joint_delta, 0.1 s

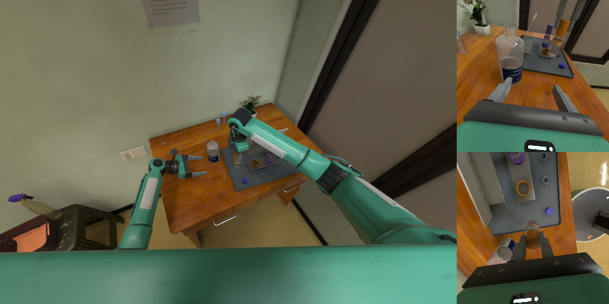R joints 50 16 -60 86 -130 101 129, 596 -54 157, -1 -1 -100, -96 -29 1, 27. L joints 12 7 -1 78 76 -74 95, 603 125 66, 29 -89 -36, -95 -31 0, 88. Torso joints 725. Base. Head -1 52. Camera 131 -1 776, 62 -1 -79, -2 -100 0

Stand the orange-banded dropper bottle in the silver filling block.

R518545503488529483389494 L504475514514446583559500 B500500500
